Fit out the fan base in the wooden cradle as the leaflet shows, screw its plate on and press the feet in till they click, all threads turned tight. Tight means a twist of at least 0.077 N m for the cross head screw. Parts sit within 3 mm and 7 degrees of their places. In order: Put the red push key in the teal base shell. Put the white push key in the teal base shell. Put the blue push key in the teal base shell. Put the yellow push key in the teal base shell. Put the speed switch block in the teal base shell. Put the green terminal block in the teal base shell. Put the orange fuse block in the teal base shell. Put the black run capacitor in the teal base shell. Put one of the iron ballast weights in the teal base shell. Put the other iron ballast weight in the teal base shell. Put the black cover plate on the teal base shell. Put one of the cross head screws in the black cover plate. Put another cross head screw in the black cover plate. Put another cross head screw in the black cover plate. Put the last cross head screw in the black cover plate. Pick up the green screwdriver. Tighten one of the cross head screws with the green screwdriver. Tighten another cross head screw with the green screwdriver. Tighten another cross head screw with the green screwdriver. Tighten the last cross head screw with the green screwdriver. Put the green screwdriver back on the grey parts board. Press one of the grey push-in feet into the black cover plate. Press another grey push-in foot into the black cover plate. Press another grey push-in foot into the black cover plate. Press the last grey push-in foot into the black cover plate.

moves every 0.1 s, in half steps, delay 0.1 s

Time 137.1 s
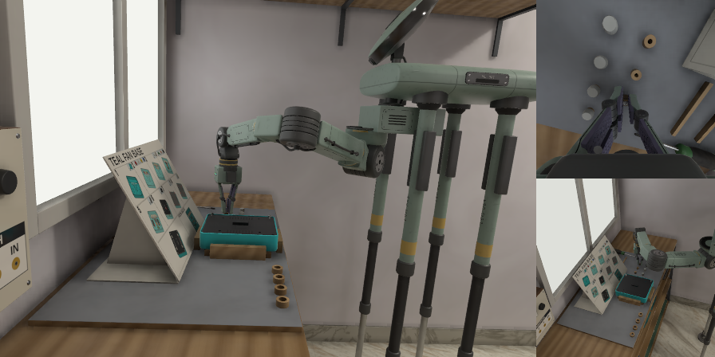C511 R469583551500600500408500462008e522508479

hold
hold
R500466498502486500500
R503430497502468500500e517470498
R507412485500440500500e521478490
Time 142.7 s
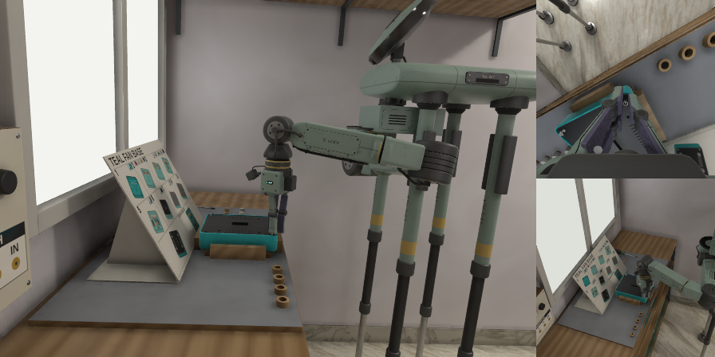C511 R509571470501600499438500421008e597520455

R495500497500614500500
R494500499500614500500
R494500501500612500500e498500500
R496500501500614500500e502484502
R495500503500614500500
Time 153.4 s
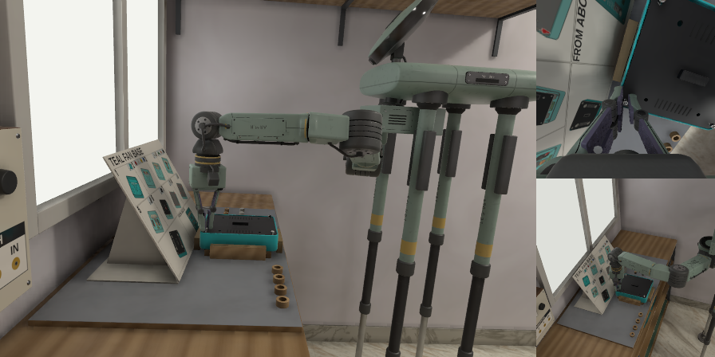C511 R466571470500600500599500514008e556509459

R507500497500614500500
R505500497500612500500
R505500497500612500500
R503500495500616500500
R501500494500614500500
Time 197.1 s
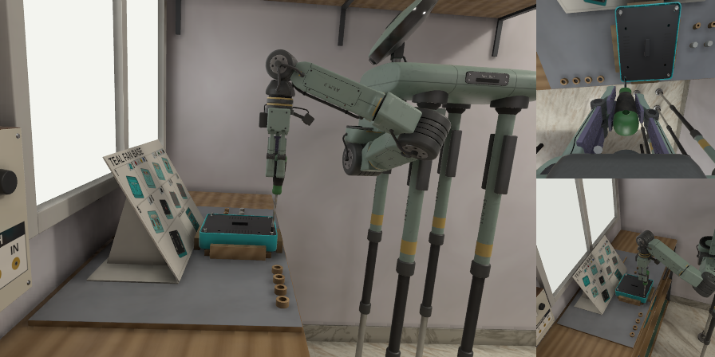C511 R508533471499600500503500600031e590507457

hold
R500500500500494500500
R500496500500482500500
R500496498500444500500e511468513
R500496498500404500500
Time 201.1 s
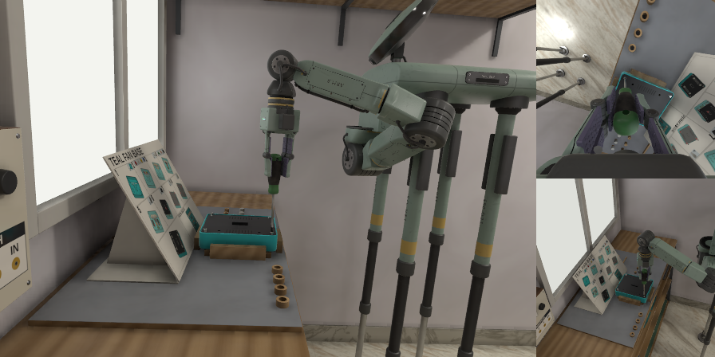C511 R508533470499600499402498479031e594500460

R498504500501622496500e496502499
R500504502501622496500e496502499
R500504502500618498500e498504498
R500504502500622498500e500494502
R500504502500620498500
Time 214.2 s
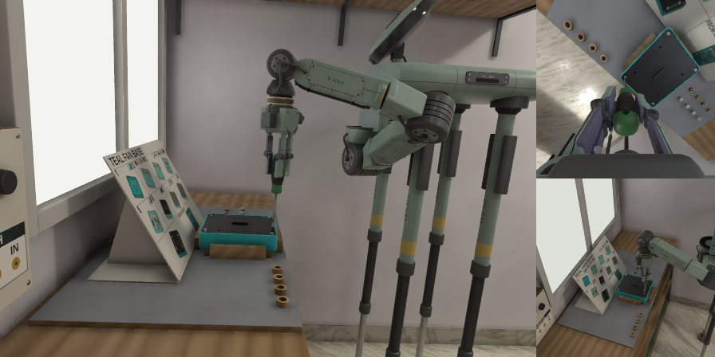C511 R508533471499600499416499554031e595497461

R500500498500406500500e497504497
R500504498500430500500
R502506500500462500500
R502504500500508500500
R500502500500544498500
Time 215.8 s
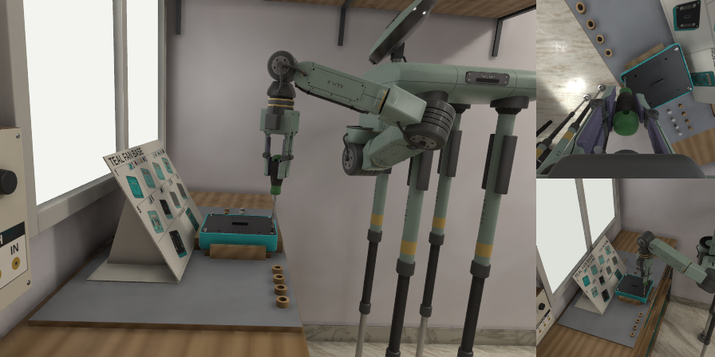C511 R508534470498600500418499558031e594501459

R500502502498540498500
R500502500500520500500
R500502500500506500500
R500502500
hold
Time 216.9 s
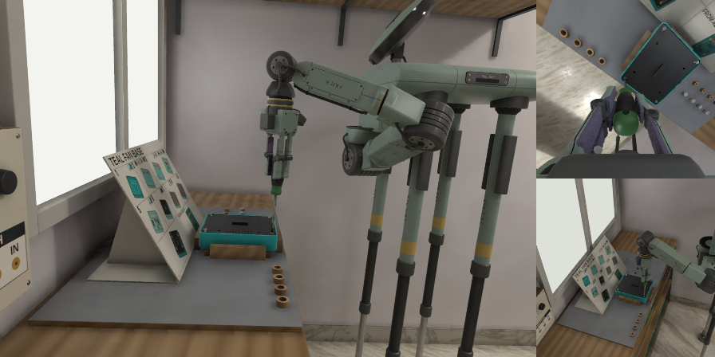C511 R508534471499600500445499584031e593502459

R500502502500538498500e493510494
R500502500500520500500
hold
hold
R500502500500500498500
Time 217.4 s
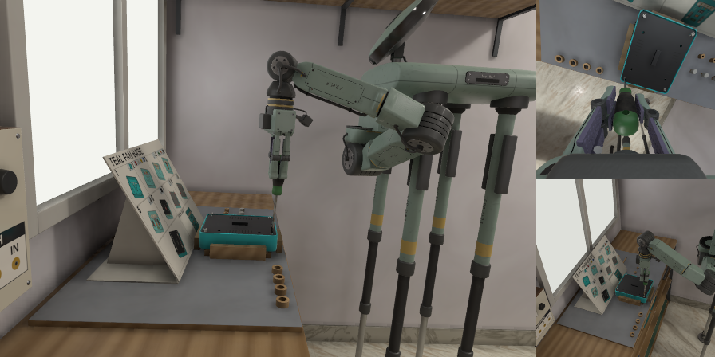C511 R508534471498600500467499595031e593503458

hold
R500502500500504500500
R500502500500530498500
R500502502500556498500e498496502
R500502502500556498500e503488505
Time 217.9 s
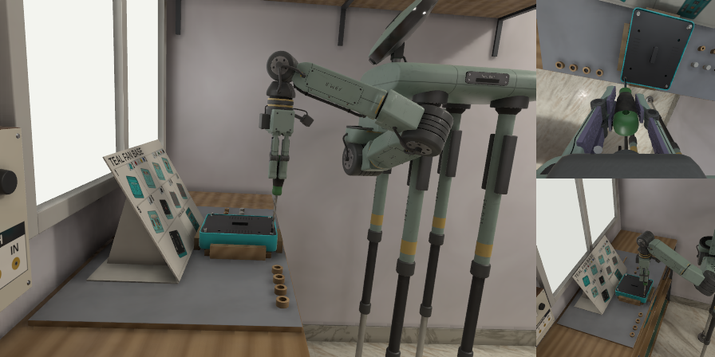C511 R508534471499600500489499599031e592504458

R500502502500540500500
R500502500500520500500
hold
hold
R500498500500494500500
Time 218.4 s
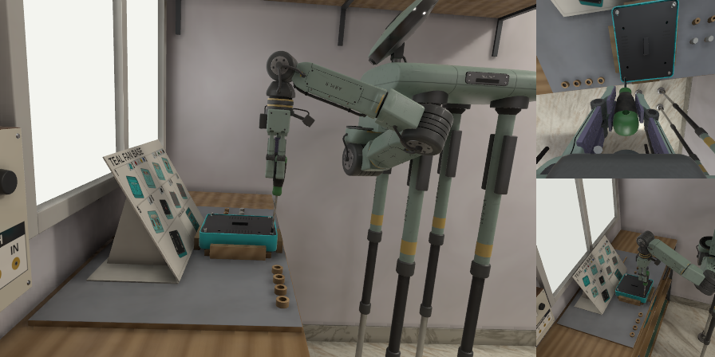C511 R508534471499600500508500600031e592504458

R500494500500482500500
R500494500500450500500
R498496498500418500500e513460517
R498498498500404500500e511466515
R500500498500400500500e506484508
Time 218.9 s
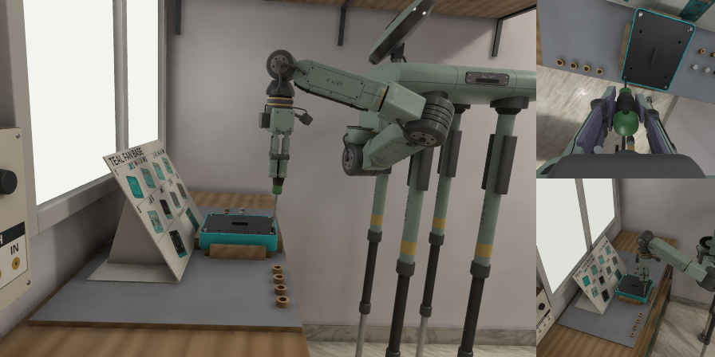C511 R508533471499600500456500590031e594497461

R500500498500400500500e503494503
R500500498500402500500e502498500
R502498500500400500500e500500500
R502500500500406502500e500502500
R500504500500432502500
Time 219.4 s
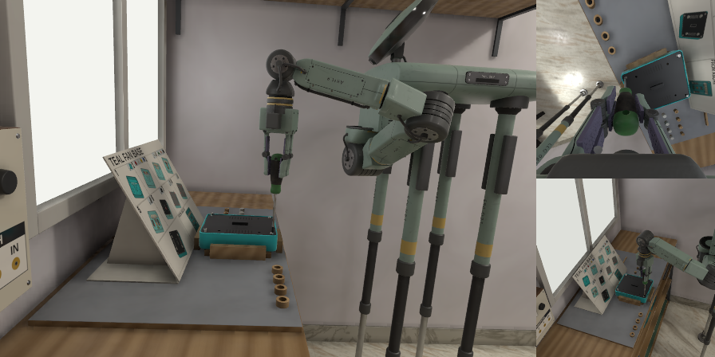C511 R508533470500600499402500519031e594497461

R500506500500462500500
R500504498500492500500
R500502498500518498500
R500502500500546498500e497508495
R500502502500564498500
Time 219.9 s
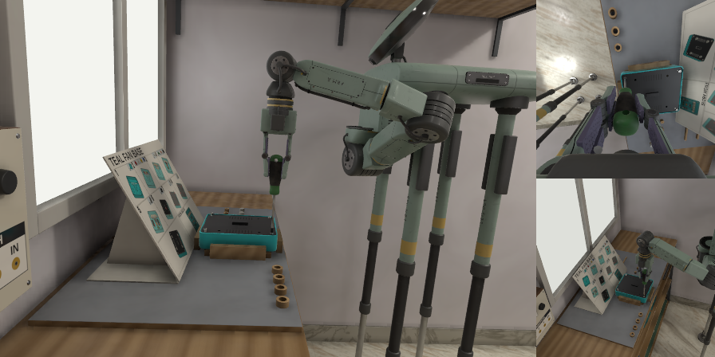C511 R508534470499600500402499520031e595497461

R500502500500556500500
R500502500500542498500
R500502500500520498500
hold
hold
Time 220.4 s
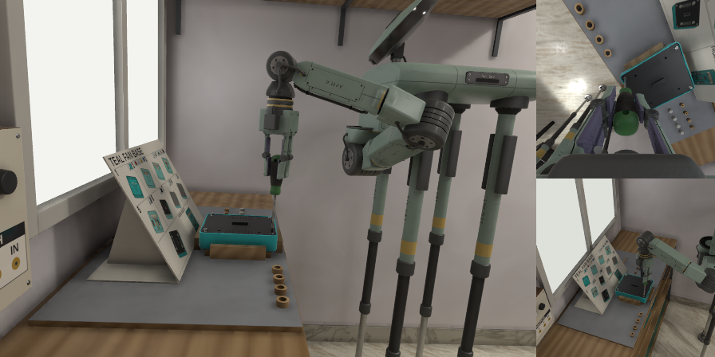C511 R508534471499600500413499549031e593501459

R502500500500492500500
R502498500500484500500
R500492500500486498500
R500486500498488498500
R500482500498466500500
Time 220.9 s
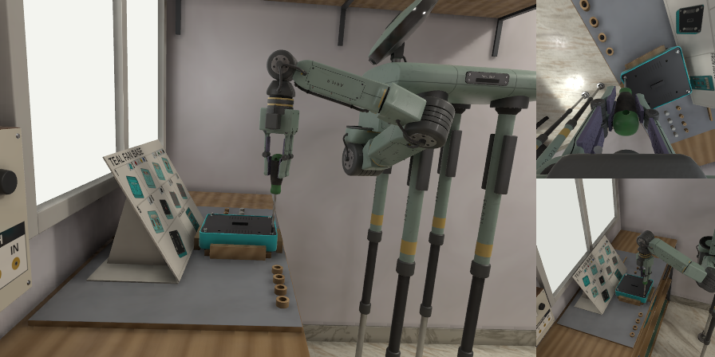C511 R508533470500600499408500540031e593499460

R500482500500436500500e502482509
R500486500502410500500e500494502
R498494500502398502500e500500500
R500498500500390502500e502498500
R500498500500388500500e500500500
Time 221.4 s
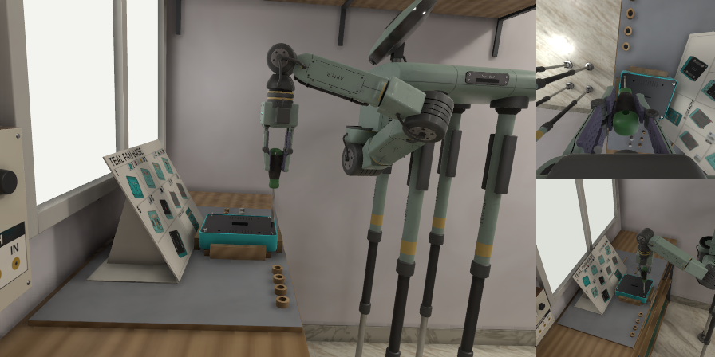C511 R508530470499600499408499460031e593496461

R500498500502390500500e498504498
R500498500502388502500e500502500
R500498500500390502500e502498500
R500498500500386500500e500500500
R500498500502388500500e500500500
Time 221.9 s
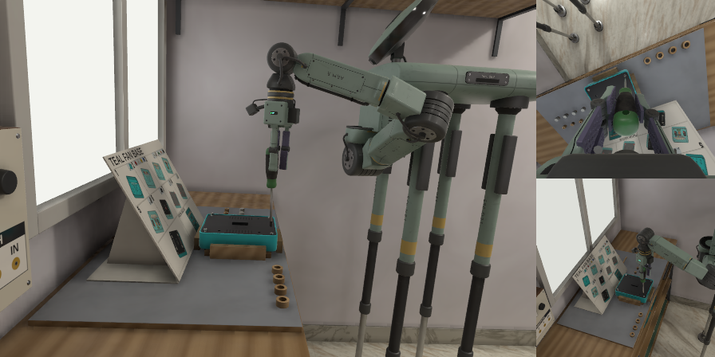C511 R508529470499600500488499401031e593496461

R500498500502390500500e500502500
R500498500500388500500e500500500
R500498502500390500500e498500500
R500498502500388500500e502498500
R500500500502388500500e500500500
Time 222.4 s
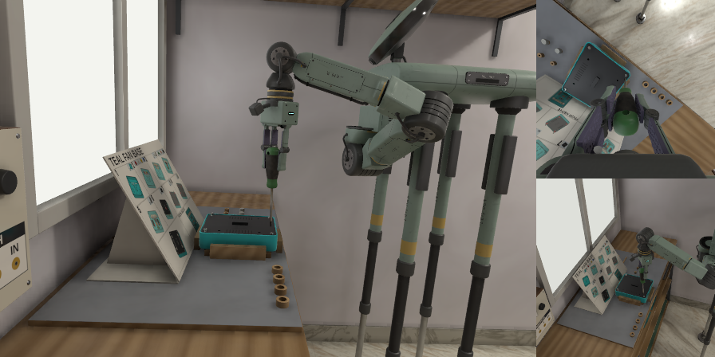C511 R508529471500600500579500439031e593496461

R500500500502388500500e500500500
R500500502500388500500e500504498
R502498502500388500500e500500500
R502500502500390500500e500500500
R500500500500388500500e500500500
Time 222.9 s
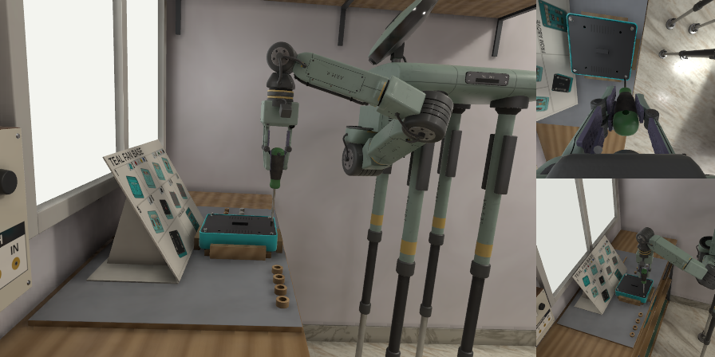C511 R508529471499600500593500537031e593496461

R500500502502392500500e498502500
R500502502502406500500e500502500
R500504500500428500500e498506498
R500504500500460500500
hold
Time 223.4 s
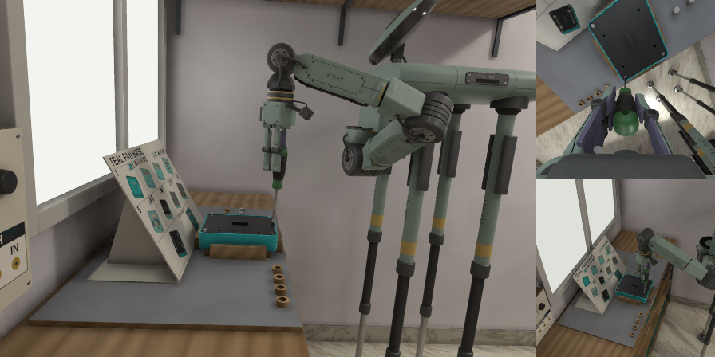C511 R508530471499600501544500590031e593497461

R500498500500498500500
R500498500
R500500500
R500506500
R500512500500498500500e505494503
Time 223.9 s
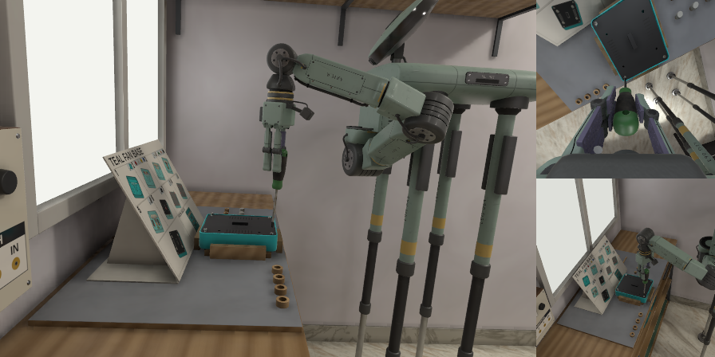C511 R508530471499600501543500590031e593497461

R500514500e507492504
R500514500
R500514498
R500514498500508500500
R500508500500548500500e499510496
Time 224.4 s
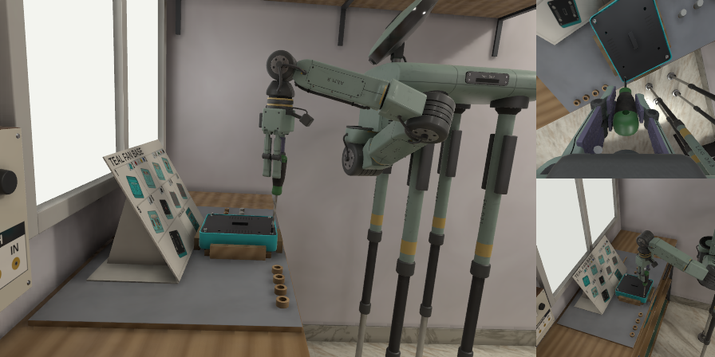C511 R508534471499600501544500590031e594498461

R502504502500592500500
R502504502500614500500e494516492
R502504500500622500500e497512495
R502504500500620500500e498508498
R500504500500622498500e496502499
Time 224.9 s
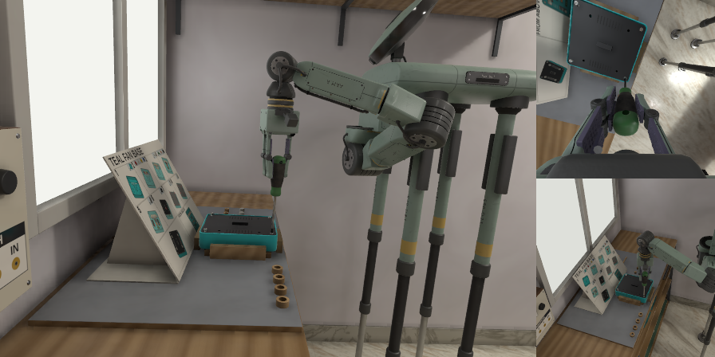C511 R508534471500600500599500512031e594501459

R500504500500618498500e498500500
R502504500502612498500e504498501
R502504500502570500500
R502504500502528500500
hold
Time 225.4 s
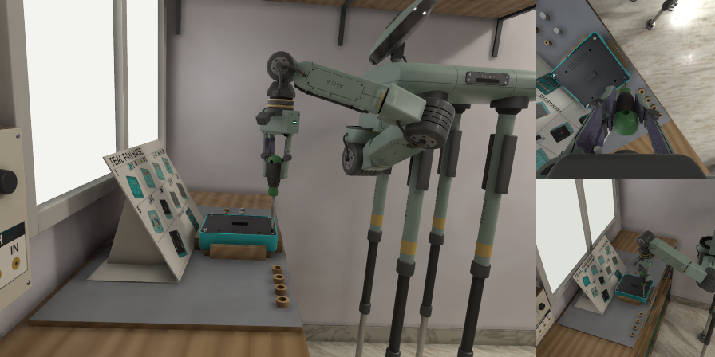C511 R509534471500600500581500441031e594501459

hold
R500504500500546498500e500496502
R500502500500592498500e498500500
R500502500502612498500e500498500
R500502500502612498500e497506497
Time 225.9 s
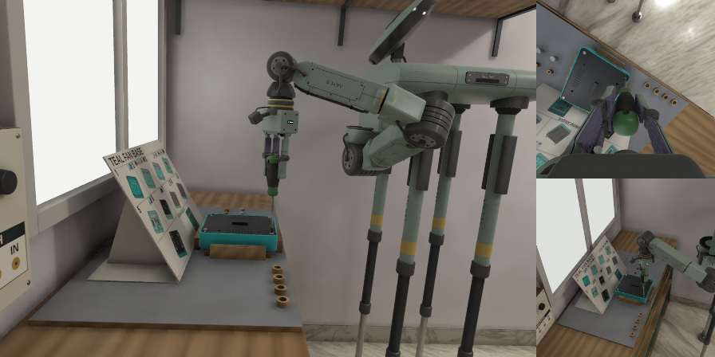C511 R508534471500600500540499408031e594500460

R500502500502614498500e498506498
R500502500500614498500e497508497
R500502500500618498500e498504498
R500504500502620498500e500500500
R500502500500620498500e498504498
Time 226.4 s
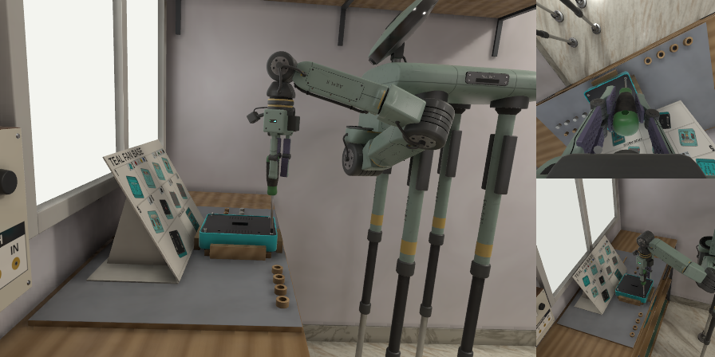C511 R508534470500600499443499418032e594500460

R500502500500620498500e498502500
R498504502500620498500e496502499
R498504502502616498500e498502500
R498504502502614498500e498500500
R498502500500612498500e497506497
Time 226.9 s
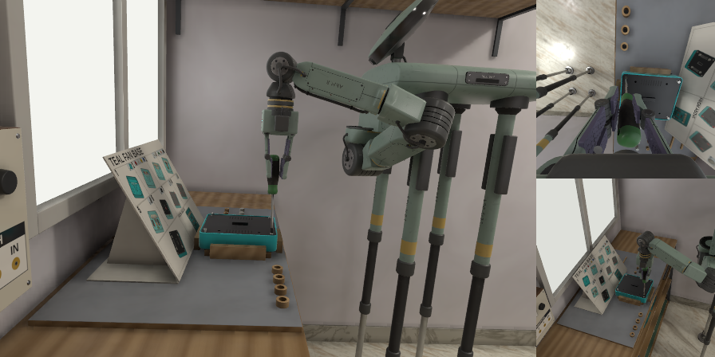C511 R508535471500600499400500510023e594500460

R498500500500576500500
hold
hold
R500500500500500500500
R498500498
R497500493500500500540
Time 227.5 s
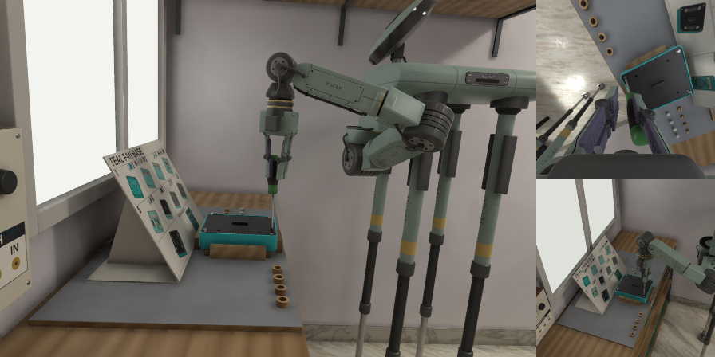C511 R508535470499600500409500542023e593502459

R497500493500500500540
R498500498500500500540
R500500500500500500540
R500500500500500500538
hold
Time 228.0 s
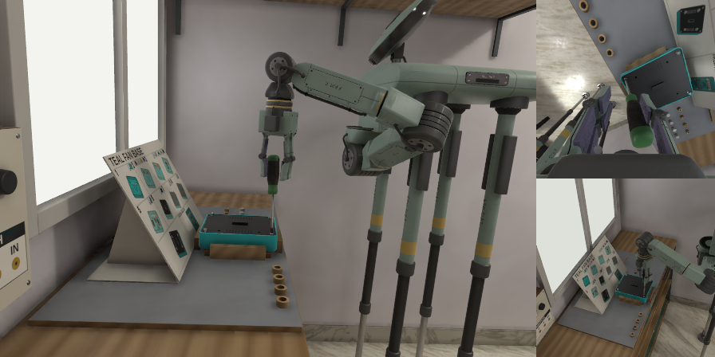C511 R507535470499600500409500542055e592502459

hold
hold
hold
hold
R500500502498498500500
R500500510494488501500
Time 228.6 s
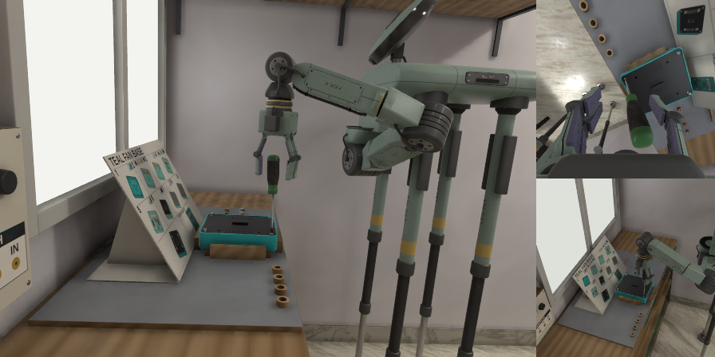C511 R507535470499600500409500542076e592502459

R498500520489474502500
R499500524487458503500
R502500525487444505500e500480508
R507500522490434506500e500494502
R508500518492430508500e500496502
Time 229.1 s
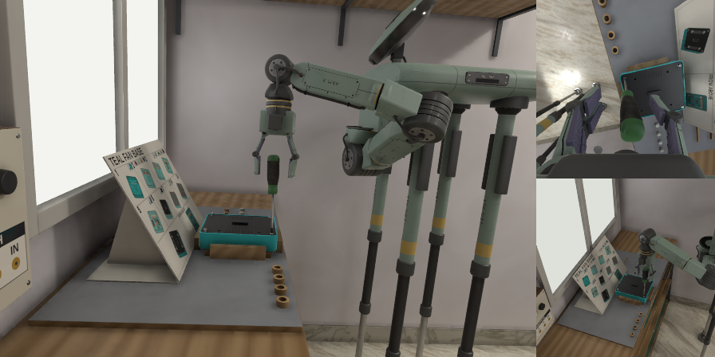C511 R507535475499599489400500508076e593497461

R507500514491430510500e502496502
R506500512493434511500e498500500
R503500507495432511500e498500500
R502500502497432512474e496502499
R500500500499430512500e497504497
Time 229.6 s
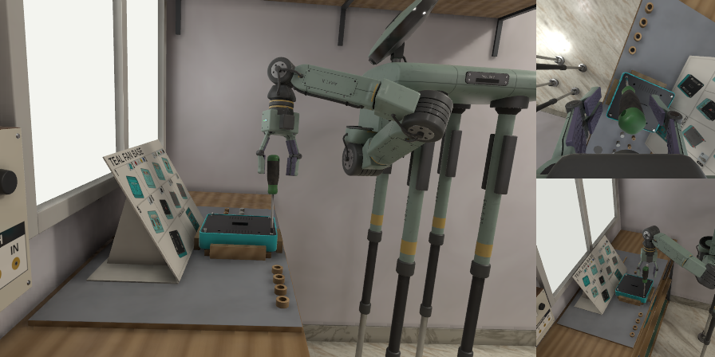C511 R509535478499598482416490447076e592496461

R500500500501430513500e497506497
R500500500501434513500
R500500500499442512500e500500500
R500500500499464506500
R500502500500488502500
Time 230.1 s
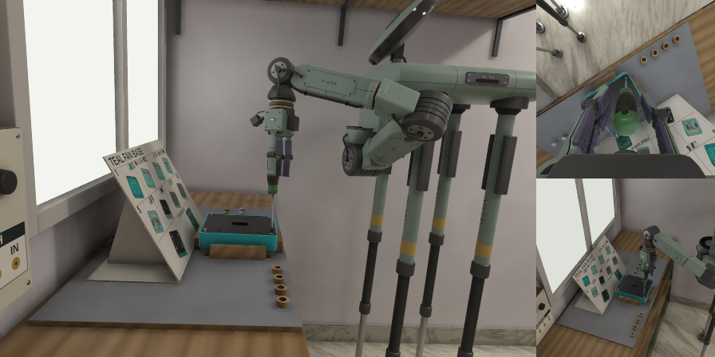C511 R509535478499598482461483410050e592497461

hold
hold
hold
hold
R500500502
hold
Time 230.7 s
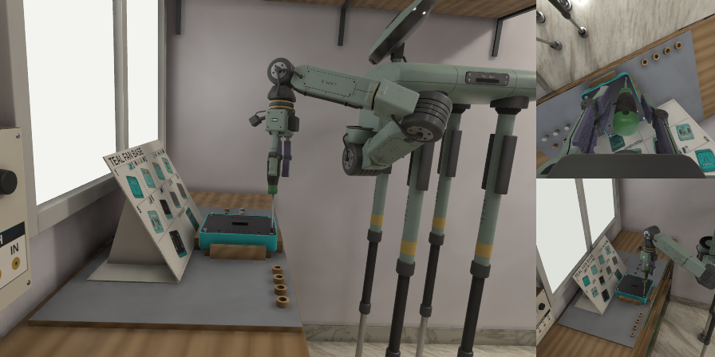C511 R509535478499598481463483409050e592496461

hold
hold
R496500501498498498500
R491498504498496498500
R488498506497496495500e474502496
R491500504497496495500e473510494
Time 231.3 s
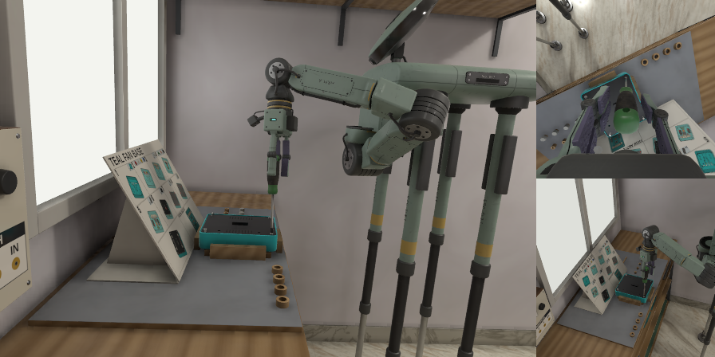C511 R508535479501598481464482408050e589496461

Re482506496
R498500500
hold
R500500500500500500473
hold
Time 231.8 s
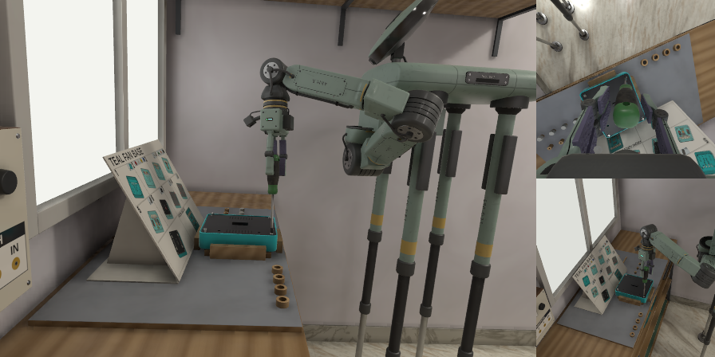C511 R507535479503598480465482408050e587496460

hold
hold
hold
hold
hold
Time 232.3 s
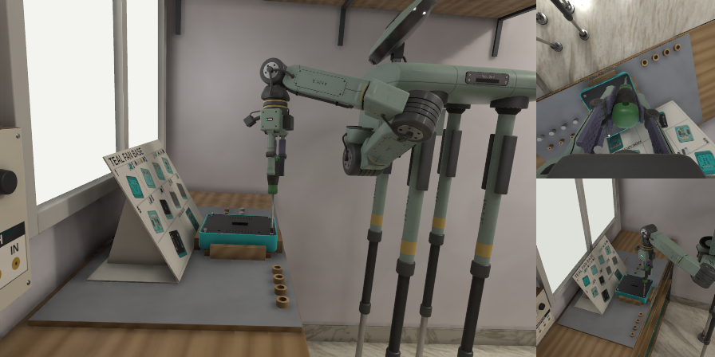C511 R507535479503598480465482408031e587496460

hold
hold
hold
R502500492506500501500
R504498484512500503500
